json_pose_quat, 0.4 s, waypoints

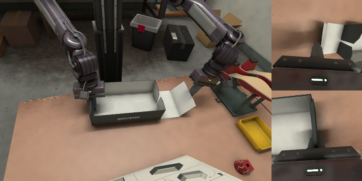R 329 -145 20, 18 -3 -98, -12 -99 0, 6. L 386 281 67, 7 -30 -95, -11 -95 29, 0. Base. Camera 685 -122 559, -58 26 -77, 29 95 11
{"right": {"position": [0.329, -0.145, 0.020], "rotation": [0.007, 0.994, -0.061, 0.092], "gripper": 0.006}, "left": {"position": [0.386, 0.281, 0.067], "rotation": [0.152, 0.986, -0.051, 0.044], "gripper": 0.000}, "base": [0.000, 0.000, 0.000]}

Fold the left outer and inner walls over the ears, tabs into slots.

{"right": {"position": [0.328, -0.146, 0.013], "rotation": [0.006, 0.993, -0.060, 0.103], "gripper": 0.000}, "left": {"position": [0.378, 0.247, 0.089], "rotation": [0.107, 0.988, -0.048, 0.096], "gripper": 0.040}}
